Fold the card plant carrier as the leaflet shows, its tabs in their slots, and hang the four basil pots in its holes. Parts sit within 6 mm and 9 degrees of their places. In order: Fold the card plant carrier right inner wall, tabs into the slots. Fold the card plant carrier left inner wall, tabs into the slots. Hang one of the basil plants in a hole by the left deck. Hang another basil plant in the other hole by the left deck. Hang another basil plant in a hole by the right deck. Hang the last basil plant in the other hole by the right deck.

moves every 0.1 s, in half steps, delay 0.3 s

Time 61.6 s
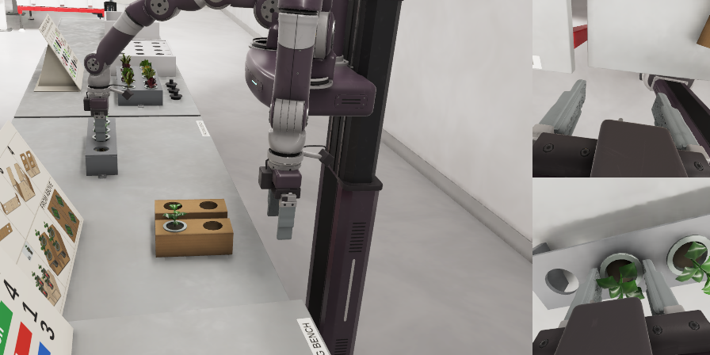C523 R376655675500600500480500598054e426550670 L510635506500600500481500598087e514510522

R555460434
R566486419
R572498411
R572500411
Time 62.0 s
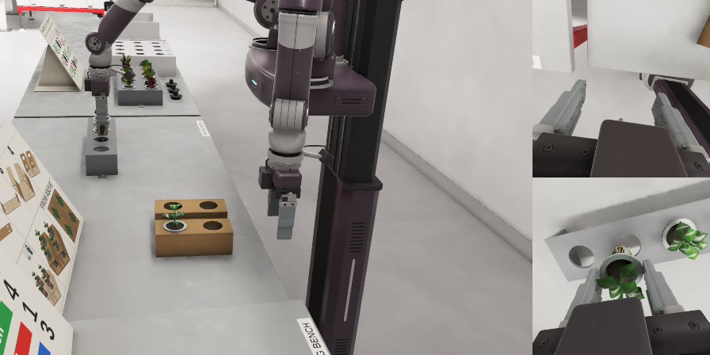C523 R379639671499600500480500598054e429532667 L510635506500600500481500598087e514510522

R572502411
R574502411
R574502411
R572500411
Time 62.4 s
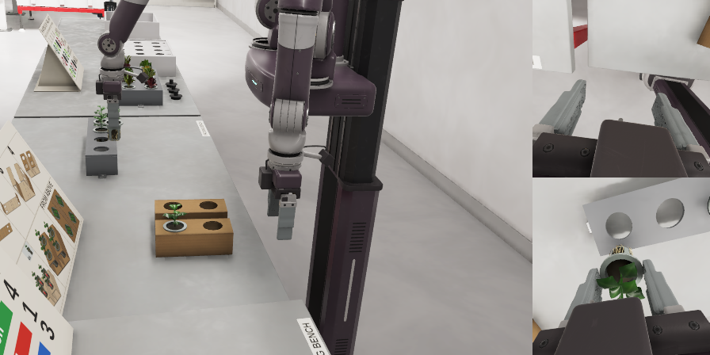C523 R391637656499600501480499598054e433523656 L510635505500600500481500598087e514510522

R572502411
R572502411
R574502411
R572500411
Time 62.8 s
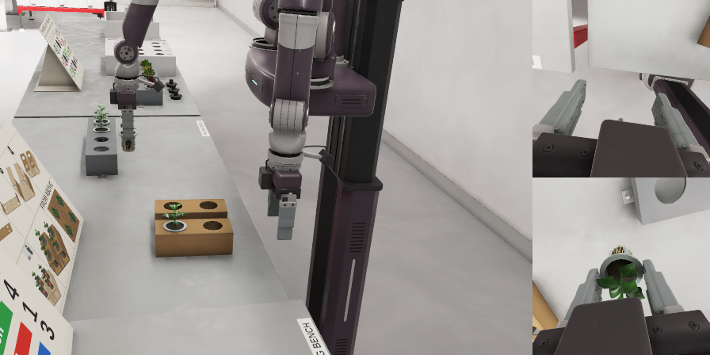C523 R406638637499600501480499598054e439519643 L510635505500600500481500598087e514510522

R572500411
R572502411
R572502411
R574502411
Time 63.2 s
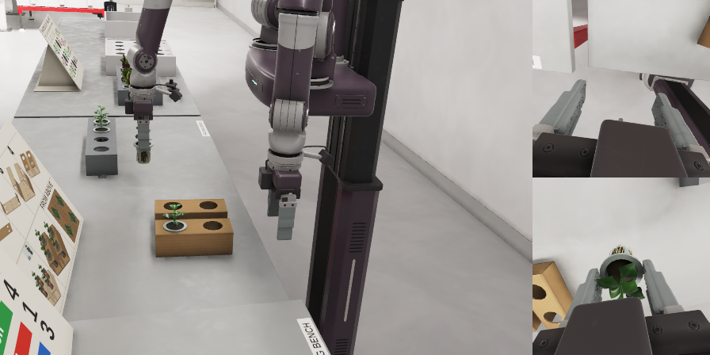C523 R422639616500600501480499598054e447517629 L510635505500600500481500598087e514510522

R572502411
R572502411
R572500409
R572500411500500500500
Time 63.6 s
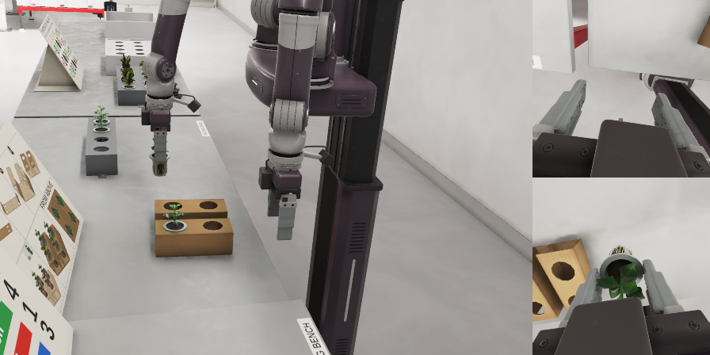C523 R436639597500600501480499598054e456518616 L510635505500600500481500598087e514510522

R572502411
R572502411
R572504409
R572508409
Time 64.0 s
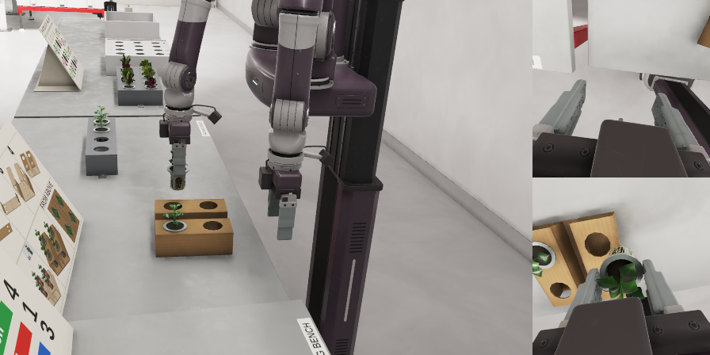C523 R449640581500600501480499598054e468520605 L510635505500600500481500598087e514510522

R572516411
R566520419
R543514450
R518504481
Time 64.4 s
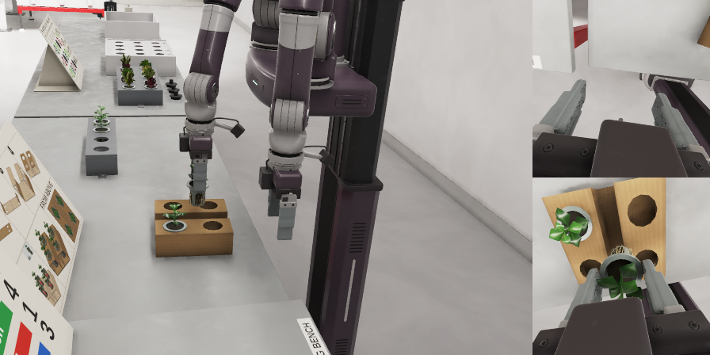C523 R464640562499600501480498598054e479525595 L511635505500600500481500598087e513510522

hold
hold
hold
hold
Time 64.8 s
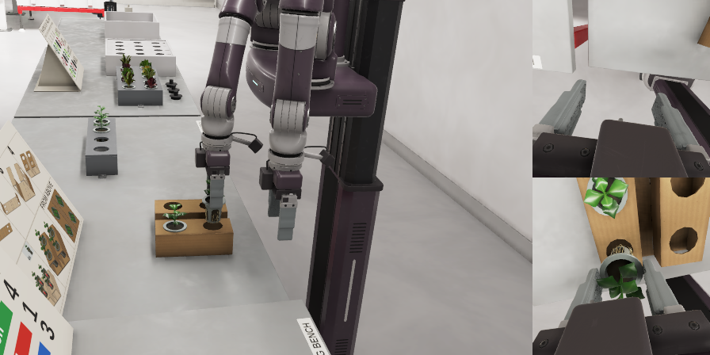C523 R475644549499600501480499598054e485532590 L511635505499600500481500598087e514510522

R500498500
R498498500
hold
hold
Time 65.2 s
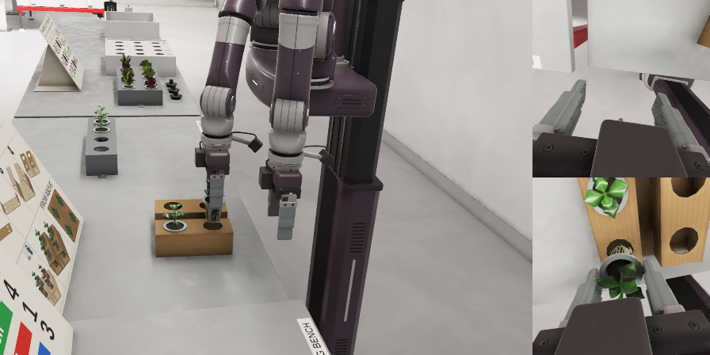C523 R474644549500600501480499598054e485532590 L511635505500600500481500598087e514510522

hold
R502522501
R503544503498500499500
R503556503
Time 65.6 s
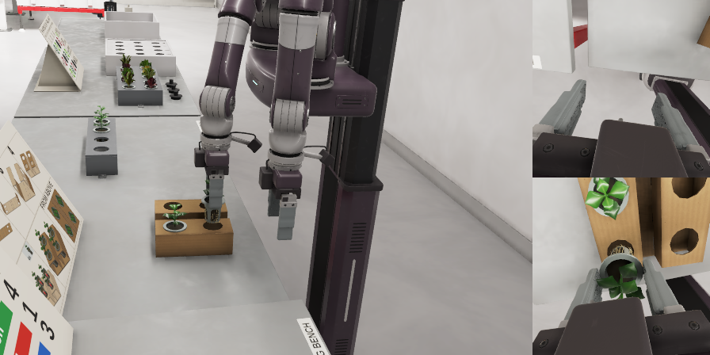C523 R474644548500600501480499598054e485532590 L511635505500600500481500598087e514510522

R500554502
R501544504
R500530502
R500518502
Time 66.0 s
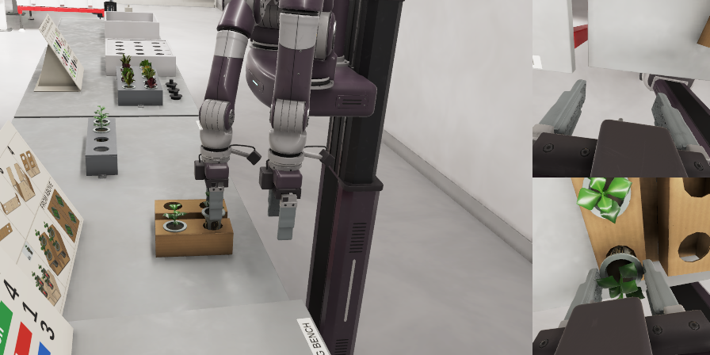C523 R475653548501600500480500598054e485538589 L511635505500600500481500598087e514510522

R500510502
R500504502
R500500502500500500514
R500498502
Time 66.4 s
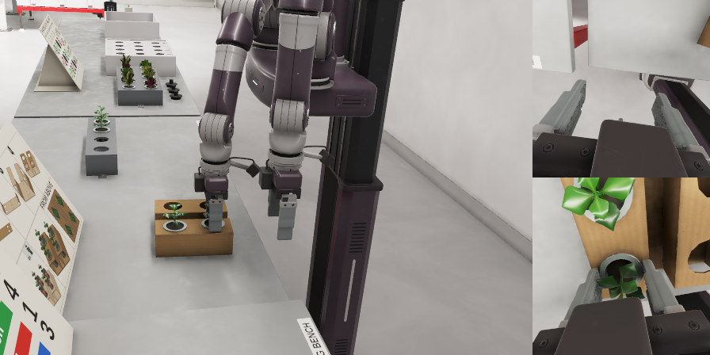C523 R475659549500600500480500598054e485545588 L511635505500600500481500598087e514510522

hold
hold
R500492502
R500458502
R500422502
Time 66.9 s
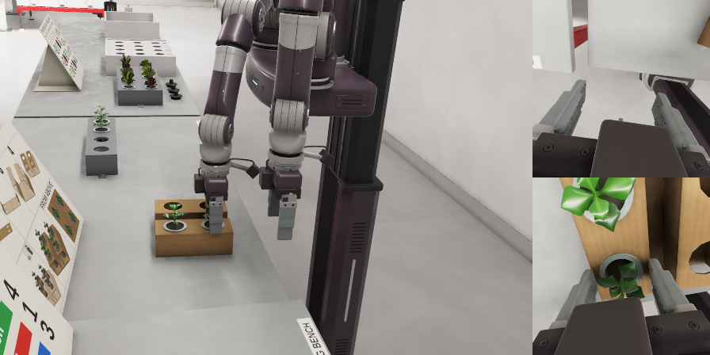C523 R474659548501600500480500598068e485546588 L511635505500600500481500598087e514510522

R497402505
R491408515
R472436542500504500500
R450466569502506500500
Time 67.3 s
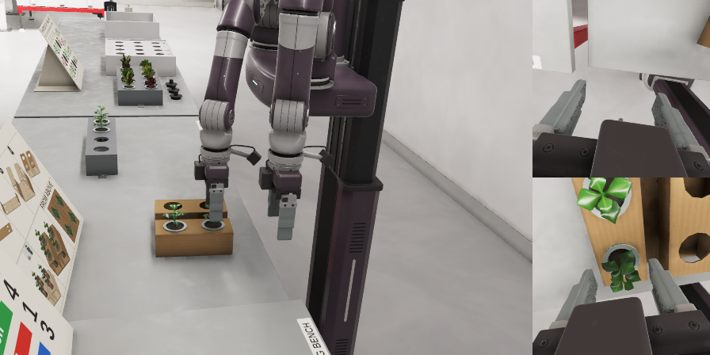C523 R474651548500600499480501598068e485538589 L511635505500600500481500598087e514510522

R437488584502508500500
R434496587502508500500
R432500590502508501500
R434502589502508501500
